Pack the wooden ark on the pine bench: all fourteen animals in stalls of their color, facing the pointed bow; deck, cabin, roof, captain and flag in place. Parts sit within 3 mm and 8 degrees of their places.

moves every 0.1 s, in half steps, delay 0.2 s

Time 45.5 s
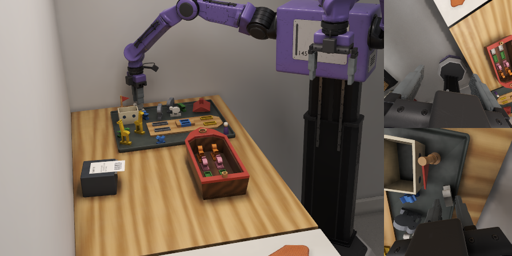C524 R427719810500600500447500585030e488610786 L585627601500600500413500549094e639569664

R500518500
hold
R502504499
hold
R500500500500500500470
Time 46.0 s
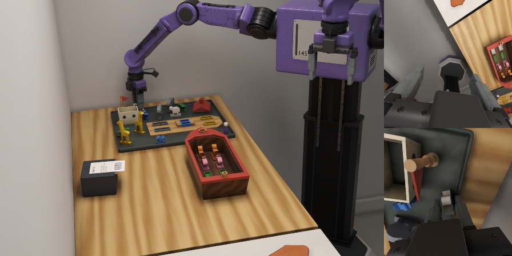C524 R426724810500600500447500585030e488616788 L585627601500600500413500549094e639569664

hold
hold
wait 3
R502468499
R505434492
R512390469500508500500
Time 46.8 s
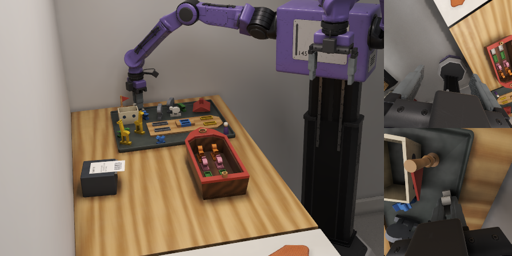C524 R426724810500600500447500585015e488615788 L585627601500600500413500549094e639569664

R525370445500518500500
R543386406500530500500
R558416373499542498500
R567450349499548498500
R570470338498552497500
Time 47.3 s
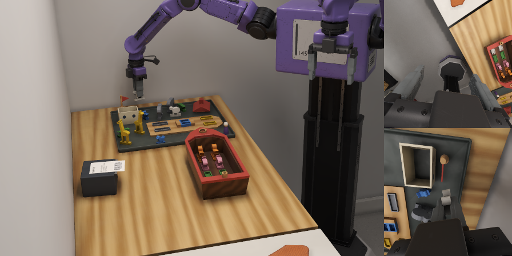C524 R430703800498600500456499590015e492592775 L585627601500600500413500549094e639569664

R572484334499552498500e540444377
R574492333499552498500
R576496332499552498500
R576498332499554498500
R576500332499554498500
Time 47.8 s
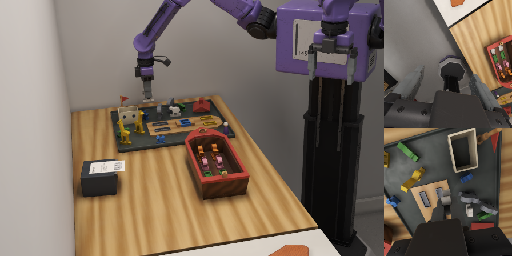C524 R443698771499600500487499599015e499581756 L585627601500600500413500549094e639569664

R576500332499554498500
R574500333499552498500
R574500333499552498500
R576500332499554498500
R576502332499554498500
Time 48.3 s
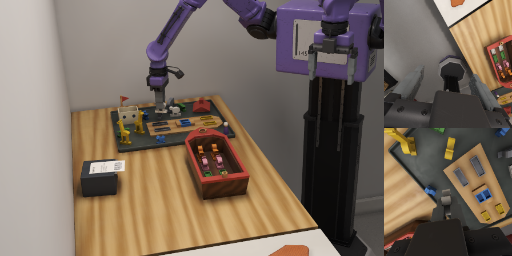C524 R459697734499600501528499596015e515577728 L585627601500600500413500549094e639569664

R576502332497554499500
R574502333497552499500e589530420
R574500333497552499500
R576502332499552498500e570532446
R576502332499552498500e545524466
